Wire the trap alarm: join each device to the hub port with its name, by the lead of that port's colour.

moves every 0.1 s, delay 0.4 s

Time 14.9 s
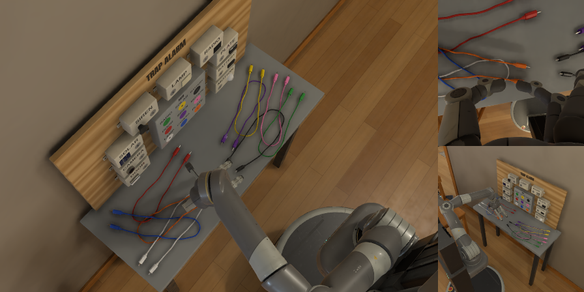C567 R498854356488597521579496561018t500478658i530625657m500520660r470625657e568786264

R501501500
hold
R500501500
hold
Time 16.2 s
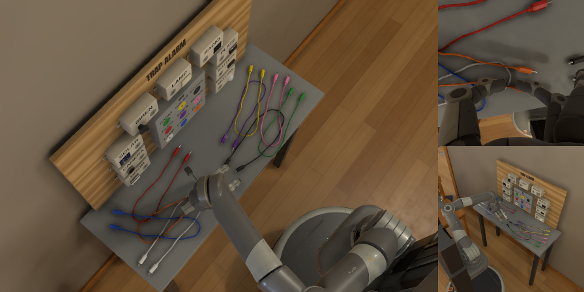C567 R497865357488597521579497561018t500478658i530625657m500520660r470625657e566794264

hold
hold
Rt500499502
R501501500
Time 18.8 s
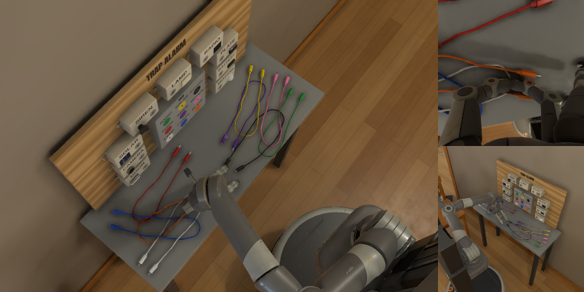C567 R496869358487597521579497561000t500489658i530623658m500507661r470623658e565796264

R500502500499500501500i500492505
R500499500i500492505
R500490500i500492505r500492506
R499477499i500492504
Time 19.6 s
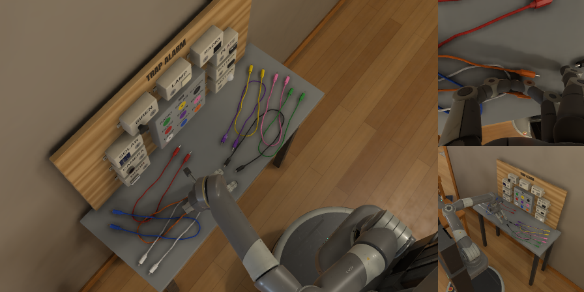C567 R496868358488597521579496561000t500489658i530603672m500507661r470615664e565795265

R486456482506493505500m500490494r500492504
R487456484507493506500t500506496m500489493r500492504
R489455485508494508500t500507496m500488493r500494503
R491454487509495510500t500508495m500486491
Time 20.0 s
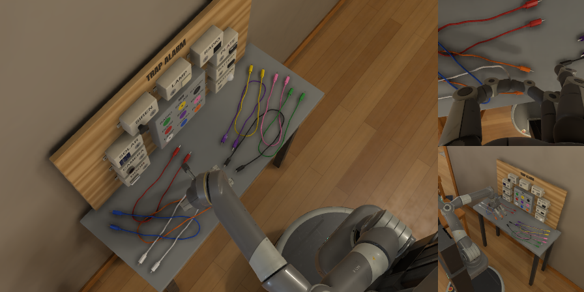C567 R494850355484596523576497564000t500489658i530595676m500507661r470606670e570789264

R491454487510495510500t500509495m500485491
R492454488509496510500
R493453490508497509500
R493452492506497507500m500485490e508496497
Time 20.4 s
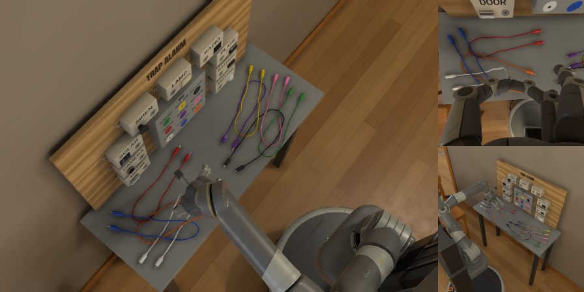C567 R488830348472591531570497572000t500489658i530594676m500507661r470597675e578784259

R494452493504498505500t500509494e503493503
R495452494503498504500
R495451495503498503500
R496451496502499502500
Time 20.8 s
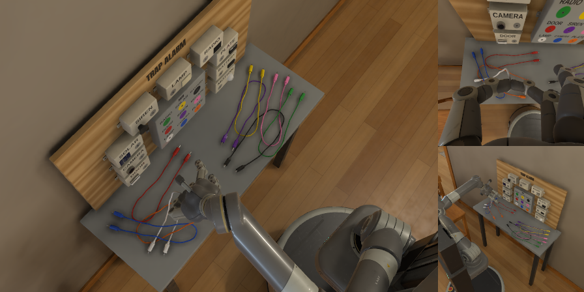C567 R484809343457581540566497575000t500489659i530594676m500507661r470595676e585783254

R496454496501499502500
R498458497501499502500
R499468499
R499478499
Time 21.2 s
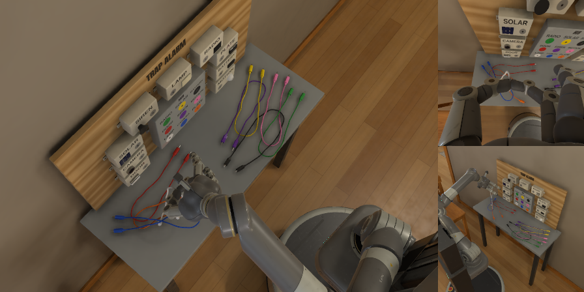C567 R482787340451576543563497577000t500489658i530594676m500507661r470595676e587778257

R499489499
R500497500
hold
hold
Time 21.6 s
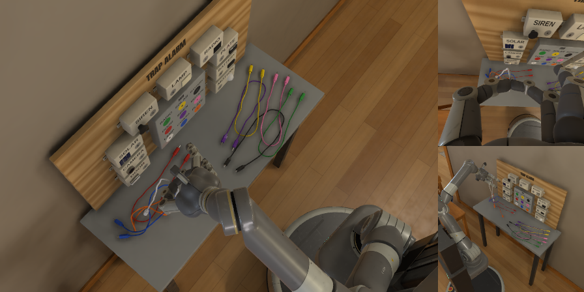C567 R481769338449574544563497578000t500489658i530594676m500507661r470595676e586772264

R500500500
hold
hold
hold
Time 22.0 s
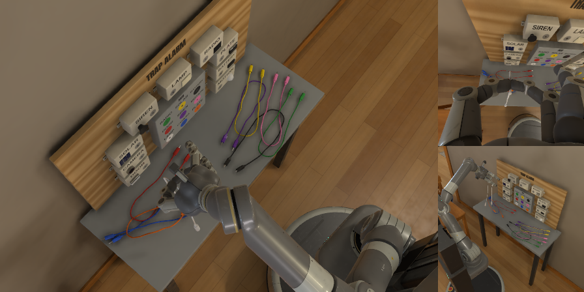C567 R480767338449574544563497578000t500489658i530594676m500507661r470595676e586771266

hold
hold
hold
hold
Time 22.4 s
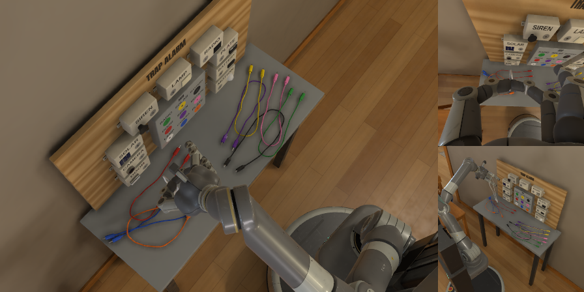C567 R480767338449574544563497578000t500489658i530594676m500507661r470595676e586771266

hold
hold
hold
hold
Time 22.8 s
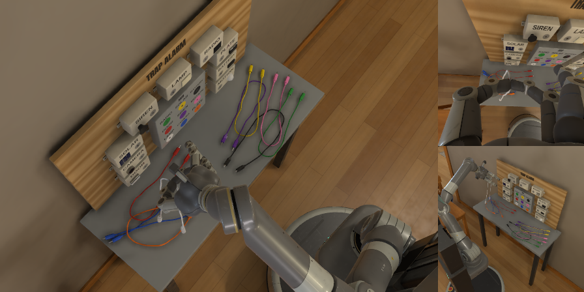C567 R480767338449574544563497578000t500489658i530594676m500507661r470595676e586771266

hold
hold
hold
hold
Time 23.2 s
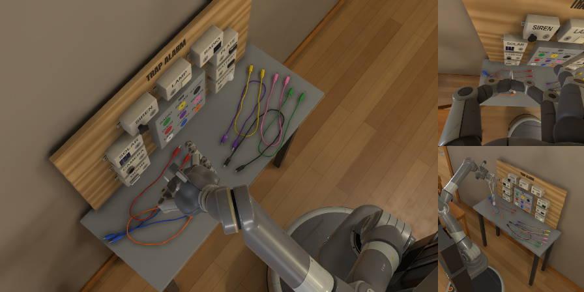C567 R480767338449574544563497578000t500489658i530594676m500507661r470595676e586771266

hold
hold
hold
hold
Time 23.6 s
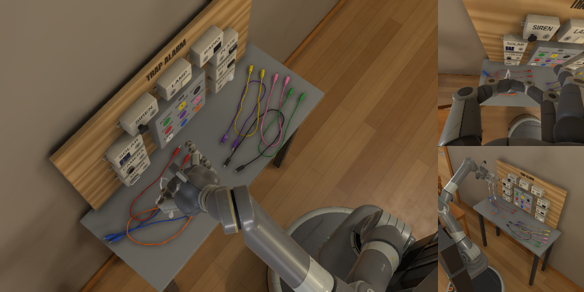C567 R480767338449574544563497578000t500489658i530594676m500507661r470595676e586771266

hold
hold
hold
hold
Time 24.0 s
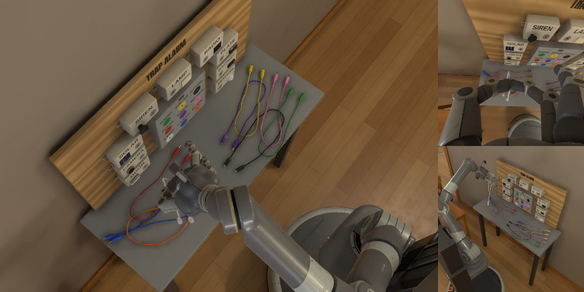C567 R480767338449574544563497578000t500489658i530594676m500507661r470595676e586771266

hold
hold
hold
hold
